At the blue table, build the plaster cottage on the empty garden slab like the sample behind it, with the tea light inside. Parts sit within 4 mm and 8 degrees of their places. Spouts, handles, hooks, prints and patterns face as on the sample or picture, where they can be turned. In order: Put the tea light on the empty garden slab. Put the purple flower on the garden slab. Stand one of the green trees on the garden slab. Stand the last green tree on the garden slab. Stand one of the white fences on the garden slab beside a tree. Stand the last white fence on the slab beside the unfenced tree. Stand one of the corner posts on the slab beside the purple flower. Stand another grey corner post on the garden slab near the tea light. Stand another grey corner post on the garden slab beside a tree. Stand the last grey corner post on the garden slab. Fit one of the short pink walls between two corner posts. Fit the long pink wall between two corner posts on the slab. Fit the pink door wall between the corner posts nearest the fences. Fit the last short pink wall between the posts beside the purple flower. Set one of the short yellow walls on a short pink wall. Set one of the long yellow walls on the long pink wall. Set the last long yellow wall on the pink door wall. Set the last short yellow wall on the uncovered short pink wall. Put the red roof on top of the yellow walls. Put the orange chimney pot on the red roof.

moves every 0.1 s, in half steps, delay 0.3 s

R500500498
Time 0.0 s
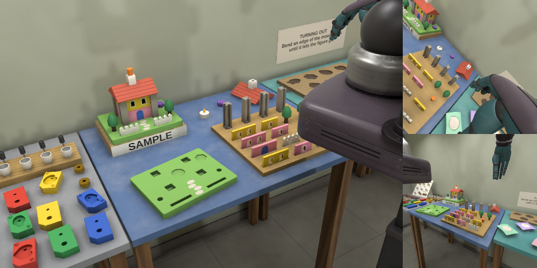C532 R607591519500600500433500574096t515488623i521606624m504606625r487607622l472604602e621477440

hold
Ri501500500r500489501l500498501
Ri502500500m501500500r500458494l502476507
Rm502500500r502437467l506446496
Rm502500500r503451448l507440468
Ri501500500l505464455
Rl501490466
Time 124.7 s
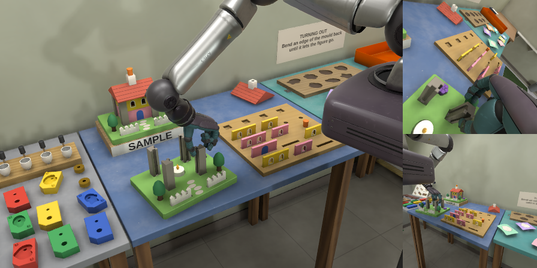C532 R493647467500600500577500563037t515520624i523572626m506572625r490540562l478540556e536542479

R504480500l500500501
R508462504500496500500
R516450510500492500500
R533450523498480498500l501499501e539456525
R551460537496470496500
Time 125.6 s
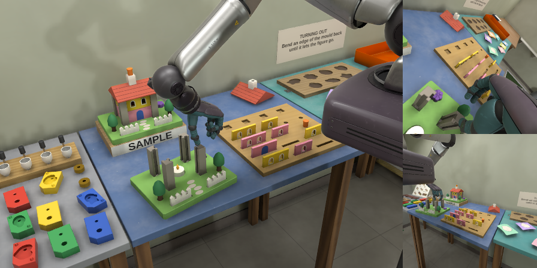C532 R497638470501600499571500570036t515521624i523572626m506572625r490540566l479539559e541534483

R578514556496454490500
R576518556496454490500
R578518556496454490500e563480526
R576518556498454490500e561484524
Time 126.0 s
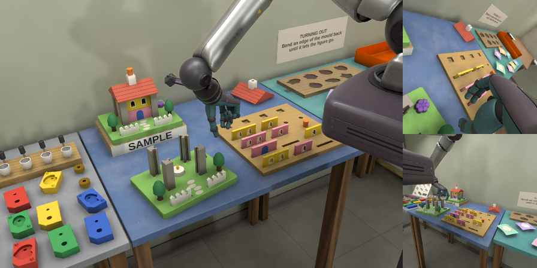C532 R508638478505600497554500584036t515521624i523572626m506572625r490540566l479539559e552527488

R578518554498454490500
R576518554500454492500
R576518554500456492500
R576518554500456490500
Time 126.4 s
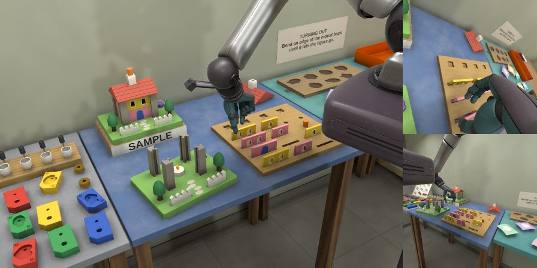C532 R521641488512599496529500596036t515521624i523572626m506572625r490540566l479539559e562524493

R578518554500454490500e558486512
R576520554502454490500e560490514
R577524552502454490500e560496514
R575526552502454490500e558500512
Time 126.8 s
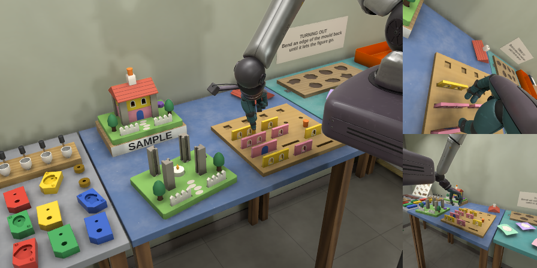C532 R535644498519598500500500600036t515521624i523572626m506572625r490540566l479539559e571520495

R573532550504456492500
R567538544504460492500
R553548533502470494500
R535552521502480496500
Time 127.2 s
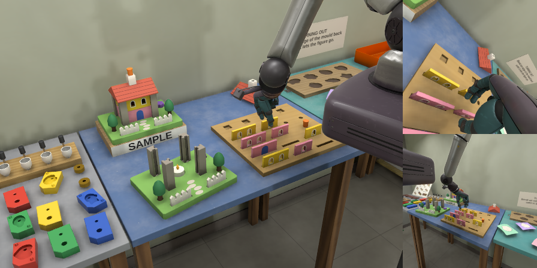C532 R547648507524597507474500597036t515521624i523572626m506572625r490540566l479539559e581519497

R518546511
R508534502
R502518500
hold
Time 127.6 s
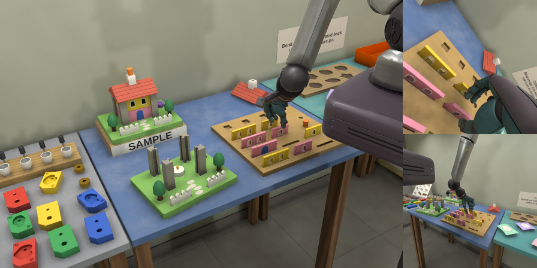C532 R556654514526596512457500590036t515521624i523572626m506572625r490540566l479539559e587523500

hold
hold
hold
hold
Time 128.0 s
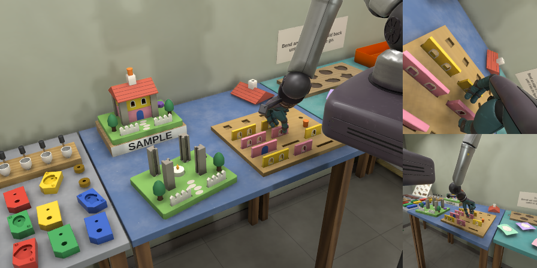C532 R557660515526596513454500589036t515521624i523572626m506572625r490540566l479539559e587528502

R500500498
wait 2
R500500498t500505500i500494500m500495500
hold
Rt500505500i500494500m500495500
Rt500505500i500494500m500495500
Rt500505500i500494500m500495500
Rt500505500i500494500m500495500
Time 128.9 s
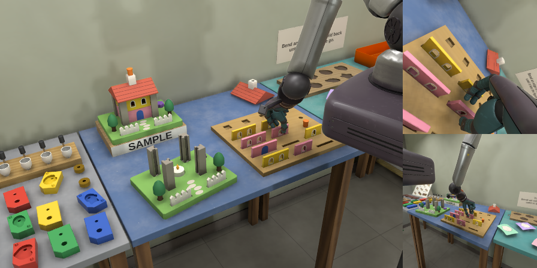C532 R557660515526596513454500589028t515525624i523568626m506568625r490540566l479539559e587528502

Rt500504500i500494500m500495500
Rt500505500i500494500m500495500
Rt500505500i500493500m500495500
Rt500505500i500493499m500495500
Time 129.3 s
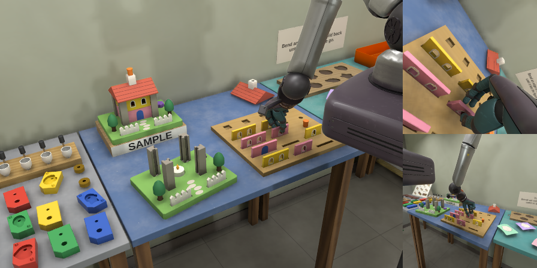C532 R557660515526596513454500589016t515531624i523561626m506562625r490540566l479539559e587528502

Rt500501500i500497499m500495500
Rm500495500
Rt500506498i499496499m500499499
Rt501510497i499495498m500499498r500500497l500500498
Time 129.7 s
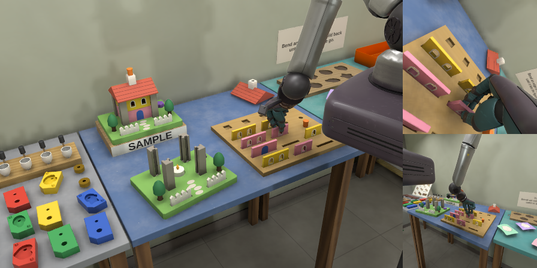C532 R557660515526596513454500589005t515535625i524554626m506556626r490540566l479539559e587528502

R502494498e506498500
R502486498t501508498r500500497l501500497e508490498
R500472498i499495499r500500497e510476494
R500458498500498500500l501501498
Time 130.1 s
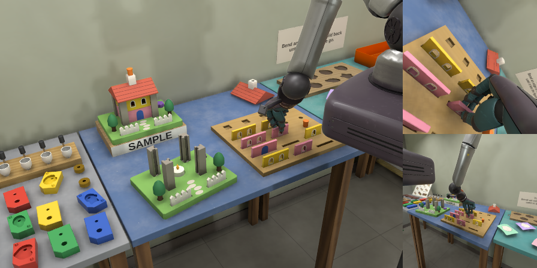C532 R557660515526596513455500589004t515535625i524553626m506555625r490540565l479539559e587528502

R494438494500496500500
R486420488500490500500m499497499r500501498l500501498
R467410477500482500500
R447410463500472500500
